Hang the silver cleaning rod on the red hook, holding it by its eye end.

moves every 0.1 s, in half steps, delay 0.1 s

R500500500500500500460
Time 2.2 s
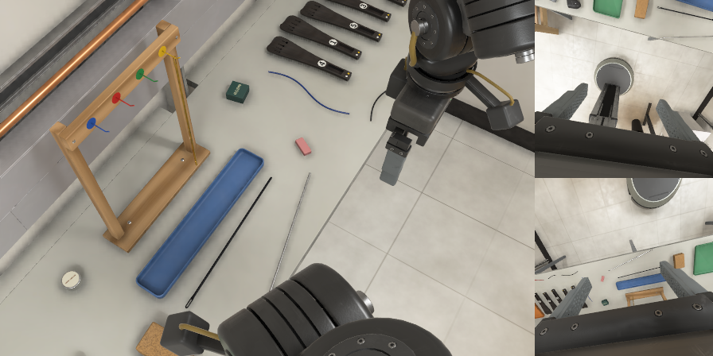C560 R546648346500600500445500416110e608568337 L505635267500600500554500584110e495553200

R505508504499502503460
R511522509500504507460
R519540516500506514460
R525556519499508520460
R528574522499510527460
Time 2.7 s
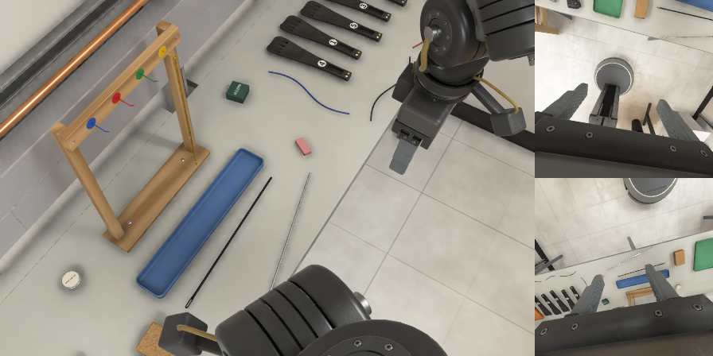C560 R549655349492600500442495418052e616576342 L505635267500600500554500584110e495553200

R528588522500514532463
R523598518501518533500
R516600516501520533500
R508604512503522532500
R500608510503522532500
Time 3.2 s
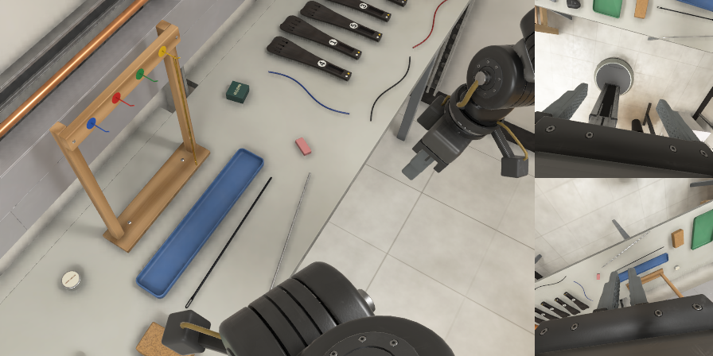C560 R554679354465594504435479428015e639610351 L505635267500600500554500584110e495553200

R489608505503524529500
R480606502504524527500e527670486
R471606500504526524500e520636479 L499500498
R464606498505526521500e508616477
R457600498505528518500e493618476
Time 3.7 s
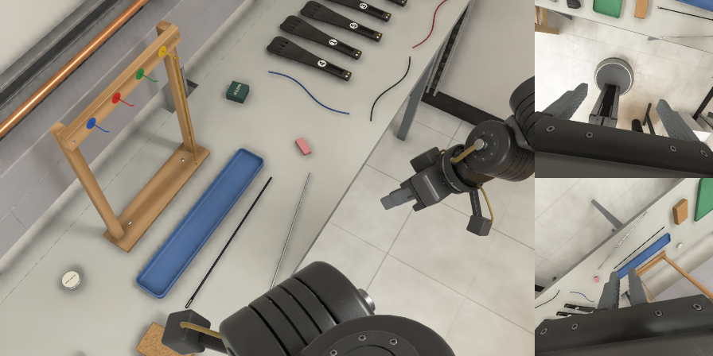C560 R548706354447583516427464441015e646650348 L505635267500600500554500584110e495553200

R451594495504528517500
R443594495502530513500
R438590494501530509500
R432586493501532504500
R427582490500534500500
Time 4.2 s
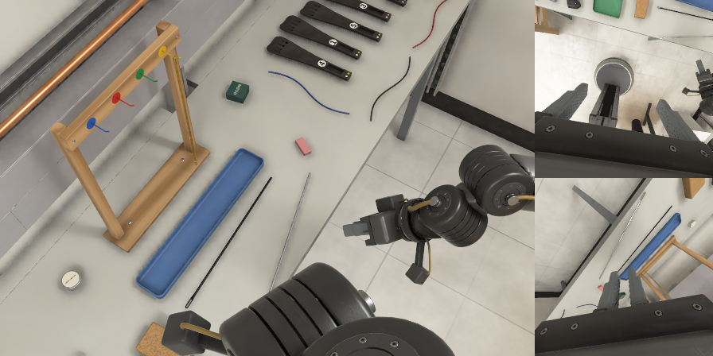C560 R534729353444577531419457461015e635684339 L505635267500600500555500584110e495553200

R424578489497534495500
R422572489493534493500
R423566487489534488500
R427562485485534486500
R434554485483532483500e354548455
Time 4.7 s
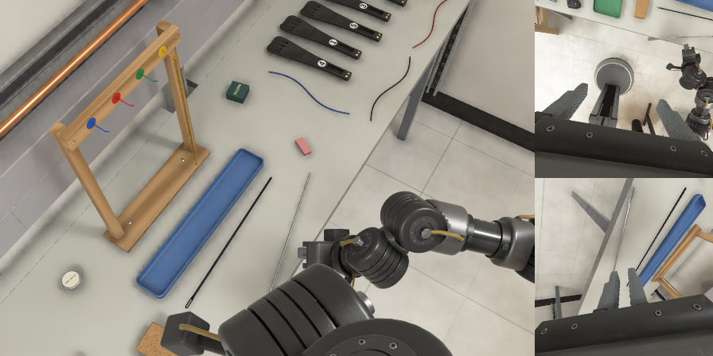C560 R514747350460583539408462489015e605704329 L505635267500600500554500584110e495553200

R441550482480528482500e358544435
R449544482477526482500e360546407
R459544480475524481500e373542391
R473546475472520481500e387524403
R482542478470518482500e410502436
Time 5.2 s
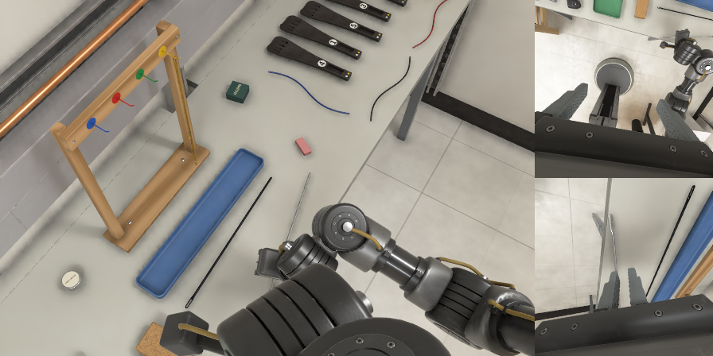C560 R502758345482594527404477516015e572714309 L505635267500600500554500584110e495553200

R490536482470518482500e428490462
R495530486473516482500e442484477
R497524485475512485500e455486485
R497518485479510488500e468490488
R497512485484506491500e478494489
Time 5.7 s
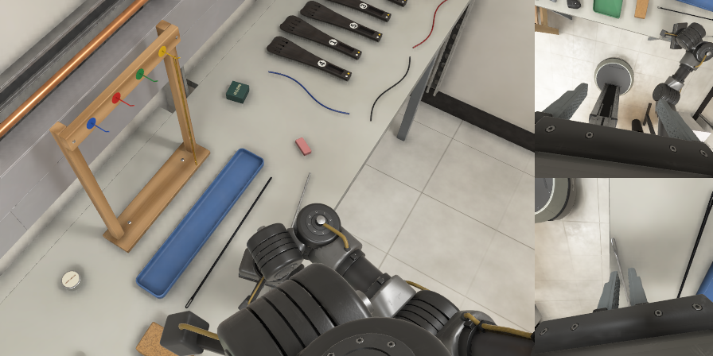C560 R500765341497600505405495530015e558710302 L505635267500600500554500584110e495553200

R498508487488504494500
R500504493
hold
hold
hold
hold
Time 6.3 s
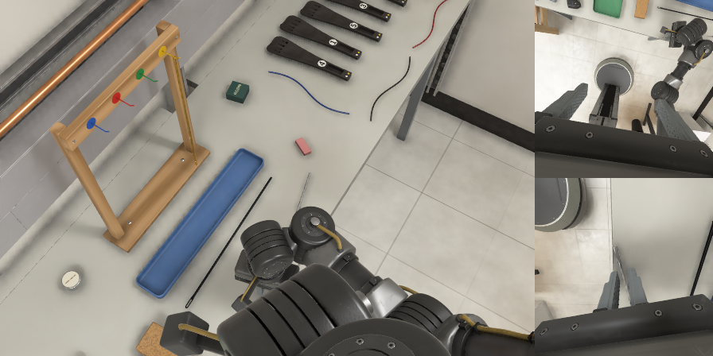C560 R500767339500600500405500532015e556710301 L505635267500600500554500584110e495553200

hold
R502504499
R503508501
R506512501500502500500
R504512502
R503512501
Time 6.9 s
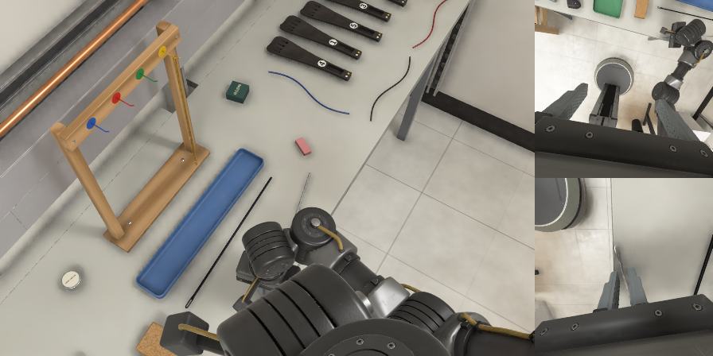C560 R500769339500600500406500533015e558710302 L505635267500600500554500584110e495553200

R500510500
R500510500
R500510500
R502512499
R502510499
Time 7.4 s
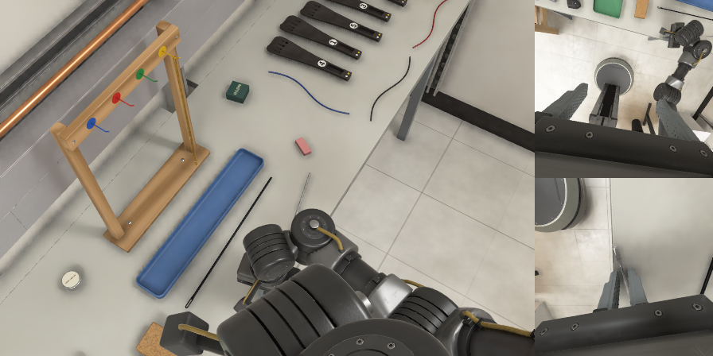C560 R500771339500600500406500533015e559710304 L505635267500600500554500584110e495553200

R500500500
hold
hold
hold
hold
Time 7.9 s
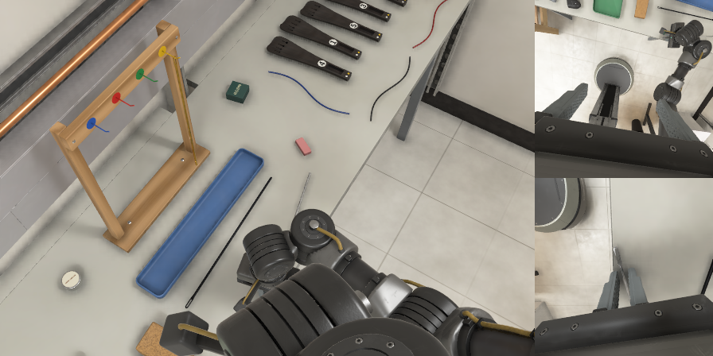C560 R500771339500600500406500533015e559710304 L505635267500600500554500584110e495553200

hold
R500500500500500500485
hold
hold
hold
hold
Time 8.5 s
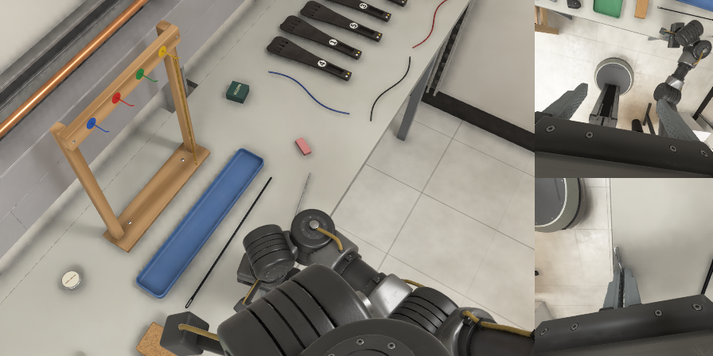C560 R500771339500600500406500533004e559710304 L505635267500600500554500584110e495553200

hold
hold
hold
R498486501499502503500
R492472506502506506500
R481456511504508509500
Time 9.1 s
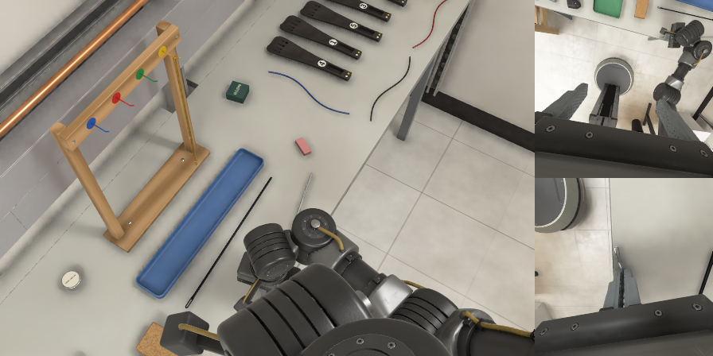C560 R500769340498600500406498535004e558711302 L505635267500600500554500584110e495553200

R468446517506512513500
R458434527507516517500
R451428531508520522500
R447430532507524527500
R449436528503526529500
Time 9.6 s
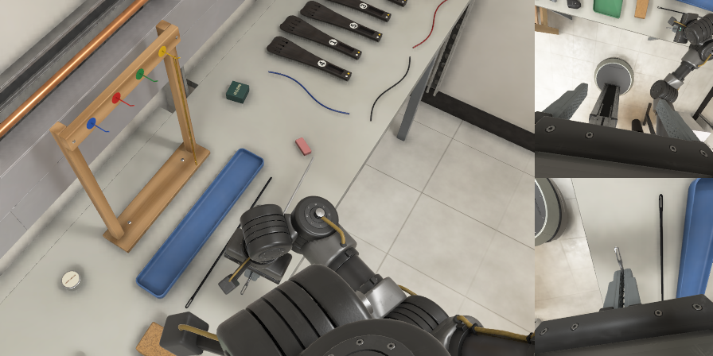C560 R489753346482598507414481548004e553709300 L505635267500600500554500584110e495553200

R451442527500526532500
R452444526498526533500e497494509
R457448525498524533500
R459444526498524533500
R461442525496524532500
